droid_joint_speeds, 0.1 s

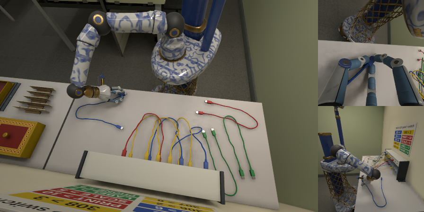R joints 53 76 54 77 -38 95 -85, 420 -134 817, -61 32 -73, 9 93 34, 16, tips 0 -13 145, 15 9 146, -14 11 146. Torso joints 526. Base. Camera 629 330 1566, -32 -28 -90, -56 83 -5

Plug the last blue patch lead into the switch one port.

[0.00, 0.00, 0.00, -0.01, 0.00, 0.00, 0.00, 0.87, 0.000, 0.000, 0.000, -0.023, -0.012, 0.001, 0.000, 0.000, 0.000, -0.001, 0.000, 0.000, 0.00]
